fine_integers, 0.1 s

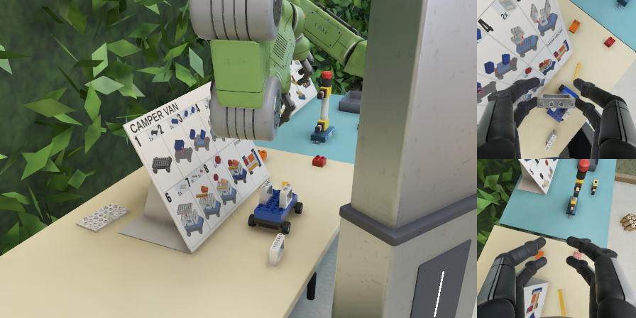R 500 -233 260, 40 -41 -82, -71 -71 0, 32, tips 18 -24 147, 18 24 147, -18 24 147, -18 -24 146. L 326 0 236, 39 -14 -91, -37 -93 -1, 51, tips 18 34 146, 18 -34 146, -18 -37 147, -18 36 147. Base. Camera -573 688 629, 75 -52 -40, -57 -82 0
49959,-23349,25977,25823,-10716,8131,3168,1842,-2379,14656,1843,2389,14672,-1842,2397,14677,-1842,-2447,14641,32609,5,23593,29506,-5763,6421,5150,1842,3356,14640,1842,-3394,14640,-1842,-3655,14664,-1842,3649,14659,0,0,0

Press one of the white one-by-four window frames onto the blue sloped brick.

49959,-23353,25974,25823,-10715,8130,3164,1842,-2363,14673,1842,2417,14679,-1842,2429,14610,-1842,-2427,14635,31217,-1382,21743,28788,-8161,5897,5175,1842,3399,14603,1842,-3368,14591,-1842,345,13364,-1842,-351,13359,6,0,0
